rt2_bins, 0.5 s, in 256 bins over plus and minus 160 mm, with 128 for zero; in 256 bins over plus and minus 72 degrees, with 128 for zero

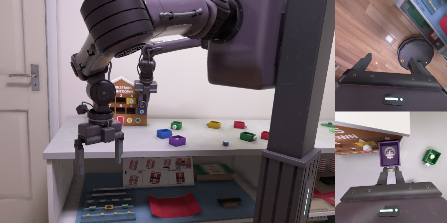R 659 -116 142, 27 -18 -95, -56 -83 0, 20. L 271 389 71, 0 0 -100, 0 -100 0, 110. Base. Camera -324 771 372, 66 -72 -20, -73 -68 6

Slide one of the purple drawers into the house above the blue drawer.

0 132 125 128 128 128 128 227 128 128 128 128 128 128 0 128 128 128
